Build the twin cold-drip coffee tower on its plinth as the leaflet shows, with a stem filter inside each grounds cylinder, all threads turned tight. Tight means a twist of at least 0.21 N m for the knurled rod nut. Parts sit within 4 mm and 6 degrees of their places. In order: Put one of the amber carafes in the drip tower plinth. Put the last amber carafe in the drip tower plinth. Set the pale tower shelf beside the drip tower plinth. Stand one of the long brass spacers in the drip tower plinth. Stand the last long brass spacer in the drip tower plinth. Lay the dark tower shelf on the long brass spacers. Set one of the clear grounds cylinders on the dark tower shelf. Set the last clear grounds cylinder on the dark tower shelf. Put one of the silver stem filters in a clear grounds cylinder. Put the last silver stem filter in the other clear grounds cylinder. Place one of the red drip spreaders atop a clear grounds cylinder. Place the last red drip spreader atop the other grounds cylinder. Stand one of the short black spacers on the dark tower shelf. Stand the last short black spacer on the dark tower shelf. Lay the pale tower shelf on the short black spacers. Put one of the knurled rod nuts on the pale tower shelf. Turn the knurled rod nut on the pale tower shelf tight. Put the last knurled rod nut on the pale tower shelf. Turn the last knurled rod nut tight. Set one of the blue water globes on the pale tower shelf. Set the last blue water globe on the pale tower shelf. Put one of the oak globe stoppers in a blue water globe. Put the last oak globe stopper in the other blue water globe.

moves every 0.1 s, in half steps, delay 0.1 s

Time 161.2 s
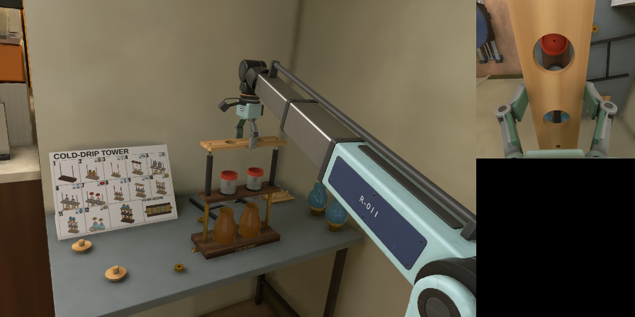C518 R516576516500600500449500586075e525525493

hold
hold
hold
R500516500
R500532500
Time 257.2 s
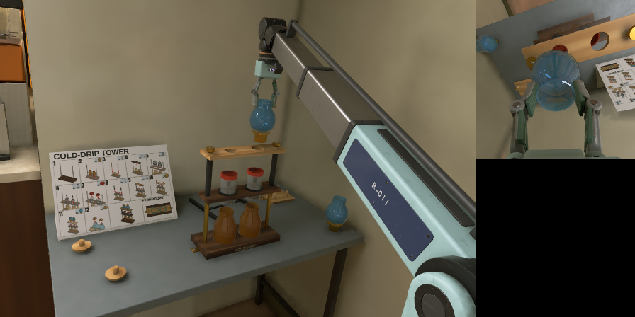C518 R528545524500600500404500471051e535497502

R495512481500498500500
R497502493
hold
hold
hold
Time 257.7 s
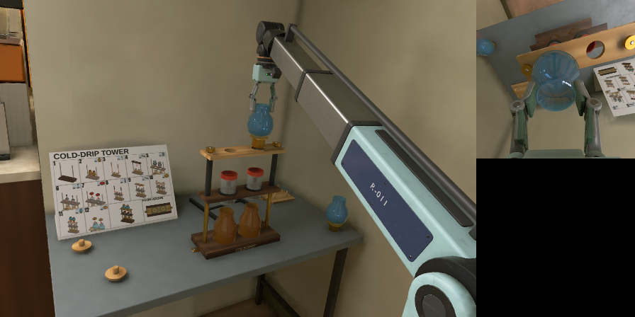C518 R527546522500600500405500470051e534499500

R500500500
R500506502
R502510502
R502512502
R502512500
R500512500
R500512500
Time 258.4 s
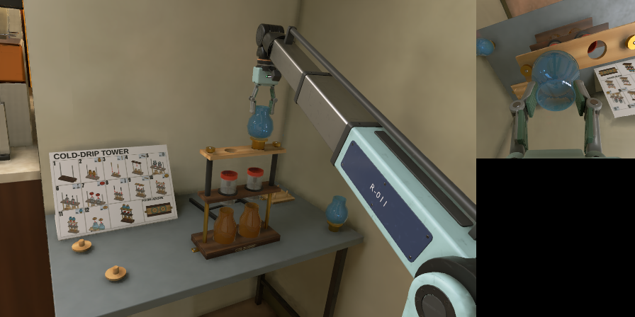C518 R527549522500600500405500470051e534501500

R500512500
R500512500
R500512500
R500512500
R500512500
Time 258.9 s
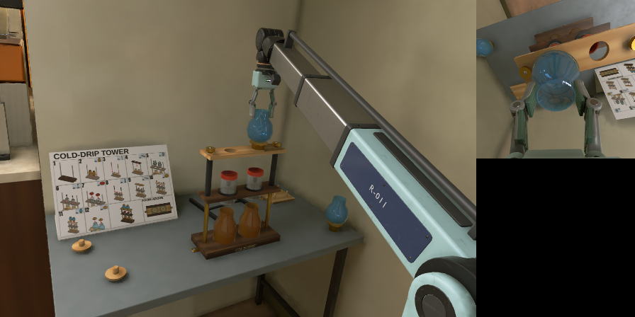C518 R527551522500600500405500470051e534503500

R500512500
R500512500
R500514498
R500512498
R500510498
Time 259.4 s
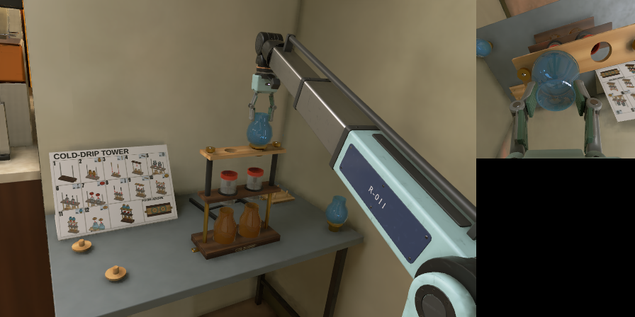C518 R527554523500600500405500470051e534506500

hold
hold
hold
R500500500500500500513
hold
hold
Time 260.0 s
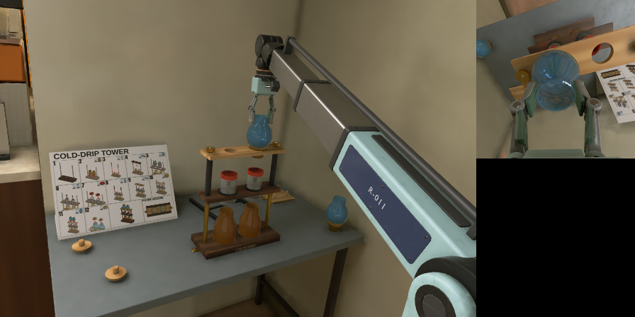C518 R527556522500600500405500470051e534507500

hold
hold
hold
R500478500
R504456503
R523440509
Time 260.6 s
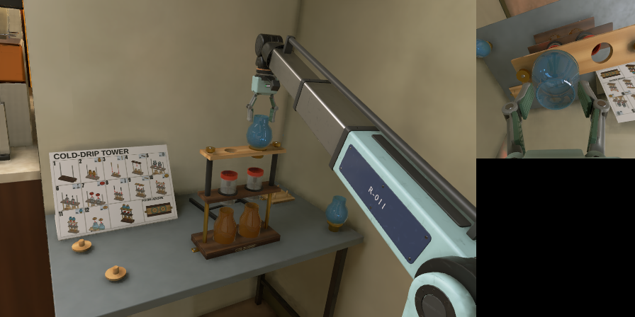C518 R527554522500600500405500470064e534507500

R550442519500500500503
R582462532
R607484542500502502505
R621514546
R622538548500502500503
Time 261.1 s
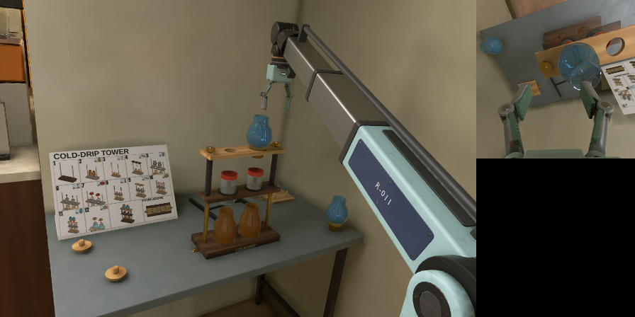C518 R543546529499600500404499471070e549498506

R617560545
R609574542
R602586537500502500500
R598594533
R595600530
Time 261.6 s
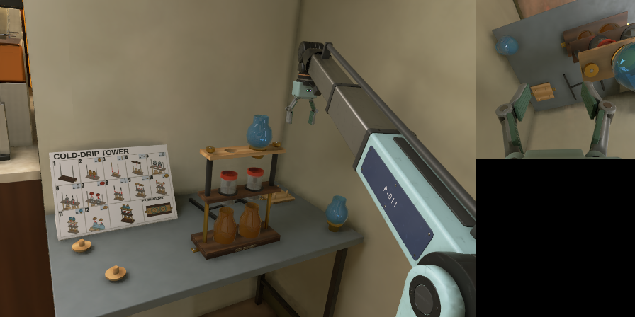C518 R564560537499600500404499471073e565508513

R593602528500502498500
R589606527
R589604525
R590606523500502500500
R592604524
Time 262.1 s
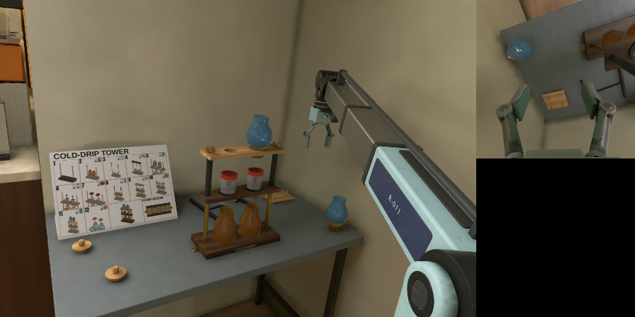C518 R583581543500600500404500472073e582527518

R592604524
R592604522
R592606522
R588604519
R580600518
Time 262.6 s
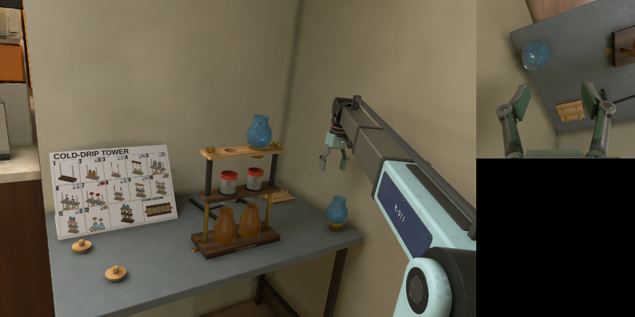C518 R602603547499600499404499473073e599547523

R567594514
R549582511
R531568507
R516544502
hold
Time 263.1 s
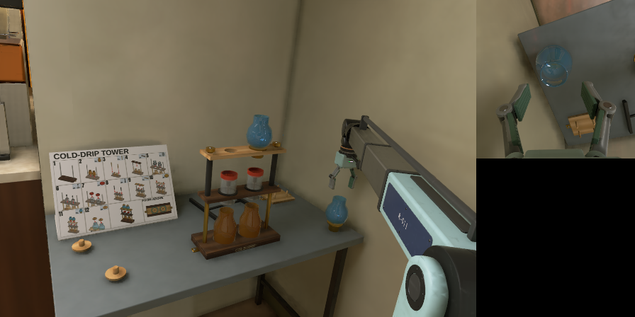C518 R614621550499600499404499473073e611564525

R502506500
R500502500
hold
hold
R500518500
R498538500
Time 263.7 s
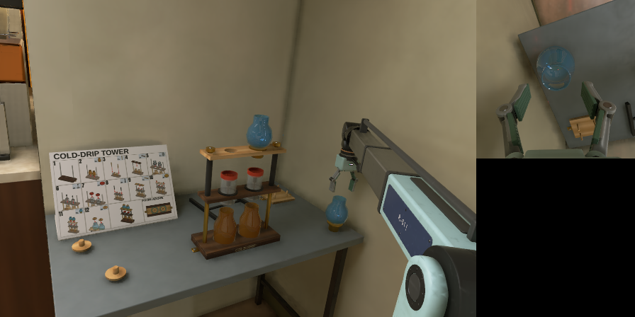C518 R614623550500600500404500473073e612567525

R498552500
R498554500
R500548500
R500540500
R500528500
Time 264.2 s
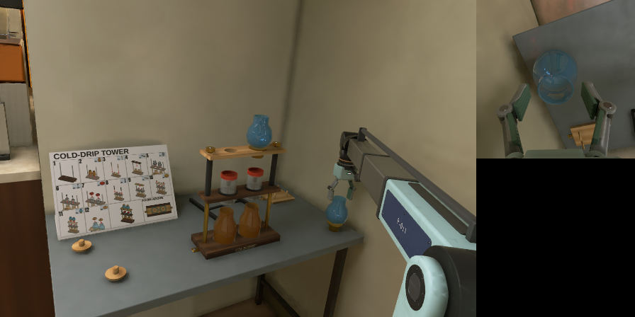C518 R614634550500600500404500473073e611576525

hold
hold
R500500500500502500465
hold
hold
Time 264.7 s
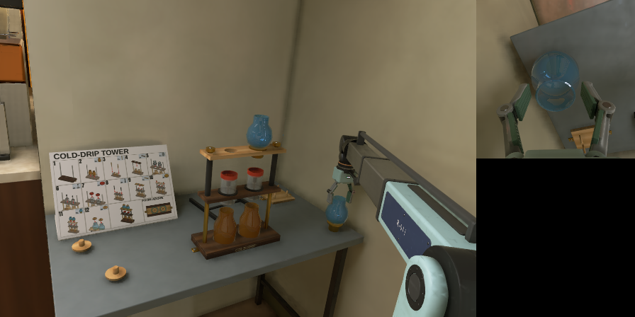C518 R614635550500600500404500474066e611577525

hold
hold
hold
R500478500
R497456495
R480432483
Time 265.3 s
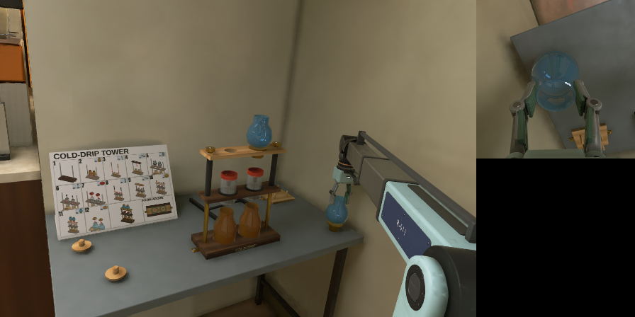C518 R614634550500600500403500474051e611575525

R461420464
R441414447
R429408435
R421408430
R418408427
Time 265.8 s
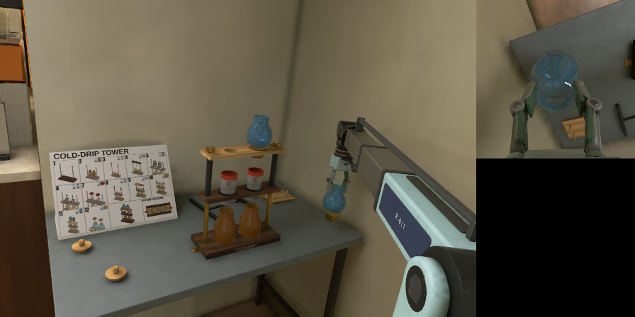C518 R604617541500600500403500474051e601559515

R418410425
R418408425
R418408425
R418408427
R417408429
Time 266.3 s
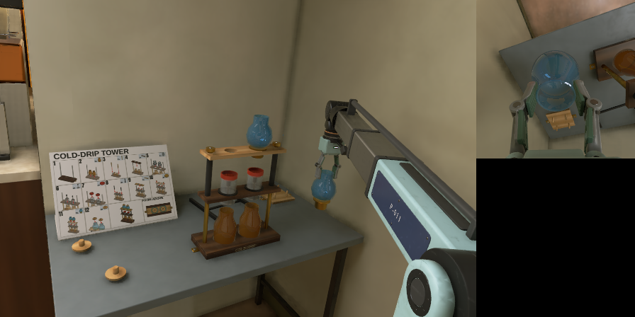C518 R589600527500600500403500474051e589546502

R417408429502498500500
R415408431506498503500
R415408431512496504500
R415406435516494504500
R412408437518494505500
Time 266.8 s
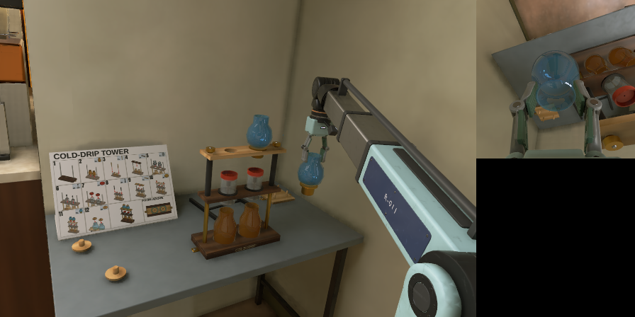C518 R571581513499600503404500473051e574530487

R412408441517494507500
R409408442515492506500
R407406448511492506500
R402406451508492503500
R397410461504492503500
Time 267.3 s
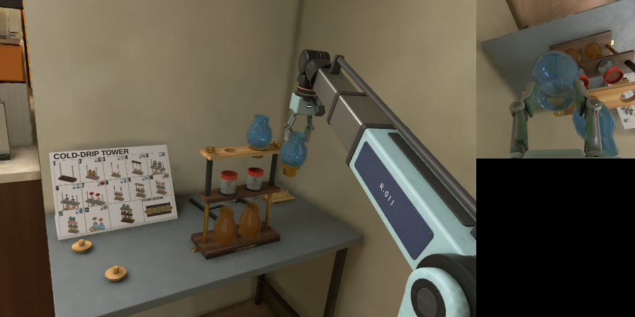C518 R553561500495599514405500468051e560514469

R391414470500492500500
R385422483494492499500
R379430500490492497500
R375450522486492496500
R379470543485492494500
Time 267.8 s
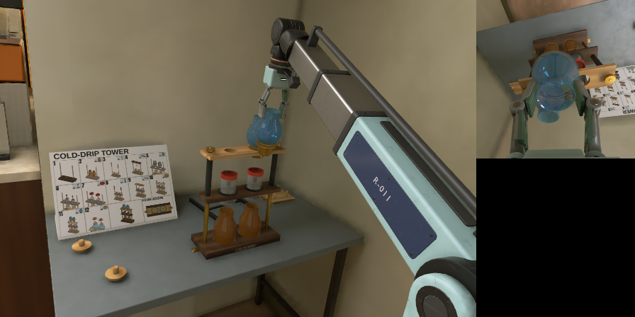C518 R527543495495599512407500462051e535496468

R390494559485492494500
R408514565487494494500
R431528559488496496500
R453532546492498497500
R474524526
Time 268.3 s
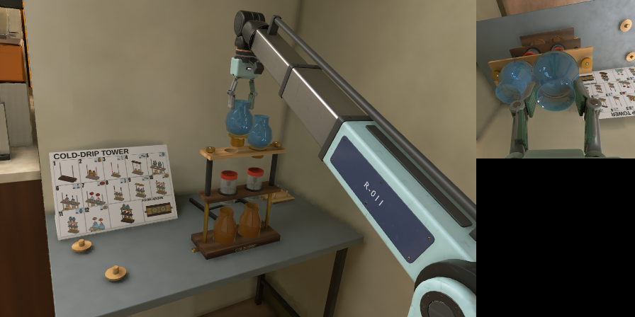C518 R507544506499600502409500458051e516497486

R488512512498498500500
hold
hold
hold
hold
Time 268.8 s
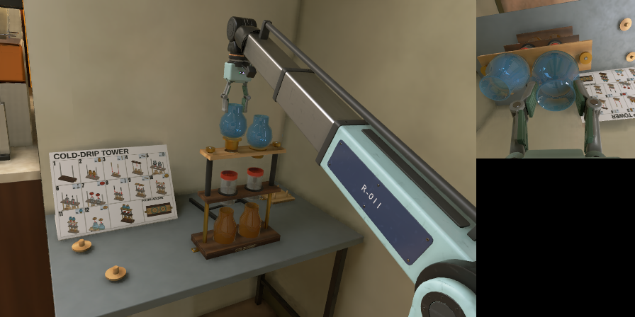C518 R505546509500600500410500457051e515499488

R500500498
R500504498
R500510498
R500512500
R500514500
R500512500
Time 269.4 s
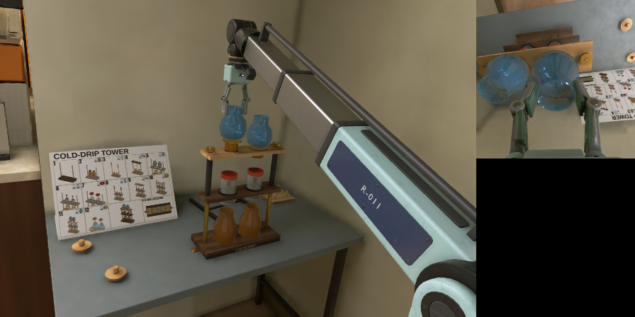C518 R505548509500600500410500457051e515501488

R500512500
R500512500
R500512500
R502512500
R502512500
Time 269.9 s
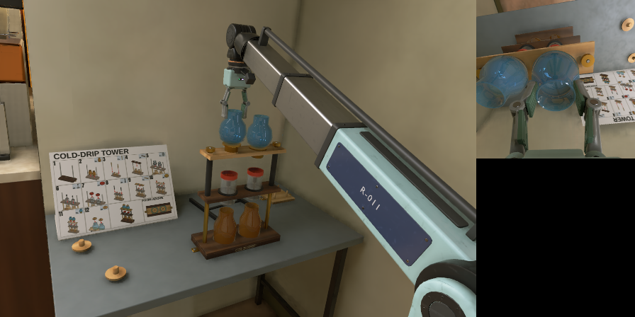C518 R505551509500600500410500457051e515503488

R500512500
R500514498
R500514498
R500514498
R500512500
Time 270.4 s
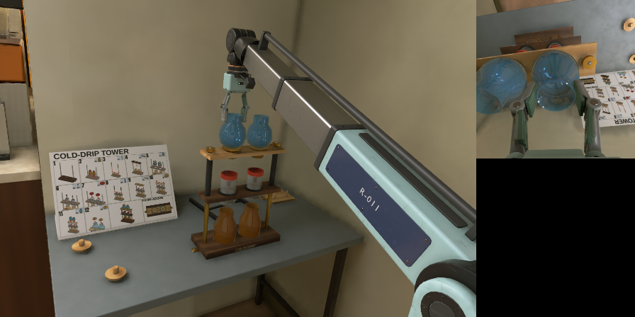C518 R505555509500600500410500457051e515506487

R500510500
hold
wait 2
R500502500500500500513
hold
hold
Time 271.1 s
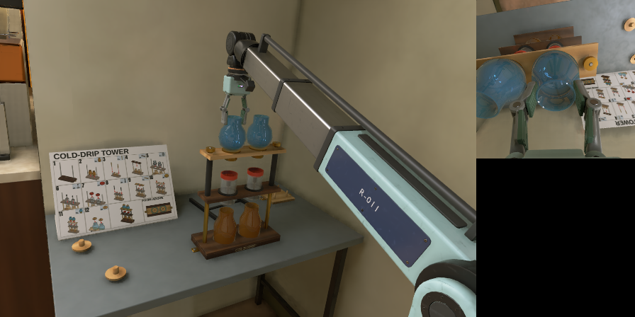C518 R505556509499600500410500457051e515507487

hold
hold
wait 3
R500478500
R496456499
R475440494
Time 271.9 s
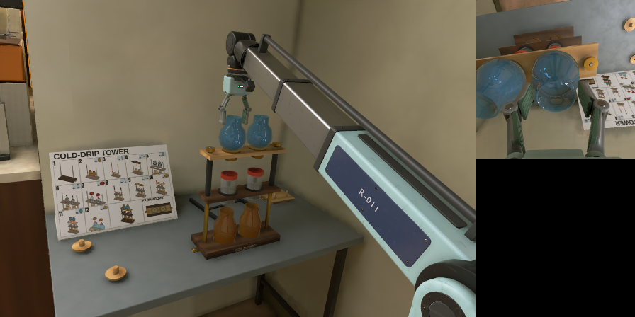C518 R505556509499600500410500457064e515507487

R447440488502500500493
R412458481
R389482474504498501487
R375514472
R373538473504498503494
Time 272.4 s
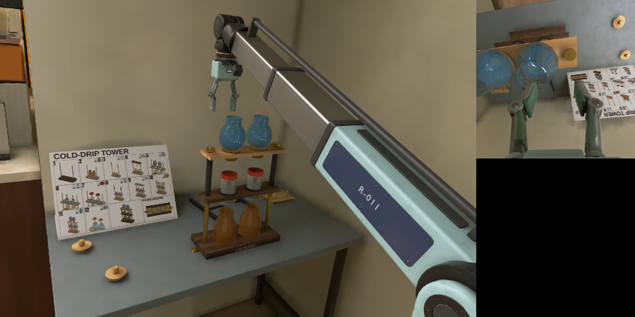C518 R490546505499600502410500457051e499498484

R380562474504498503500
R388576478504498503500
R396590479506498503500
R400598479505498505500
R406604480505498505500
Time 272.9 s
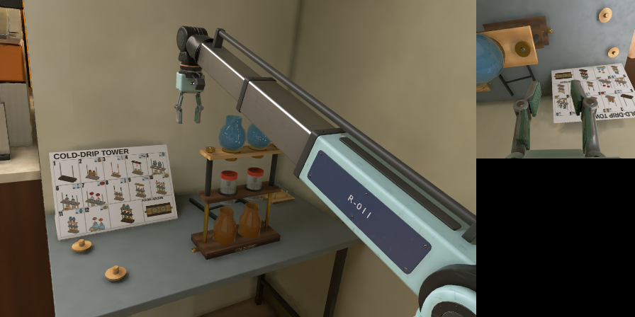C518 R468558501498600504410500456044e483509479

R410606481506498503500
R412608481506496503500
R414610483
R416610482505496505500
R415610484
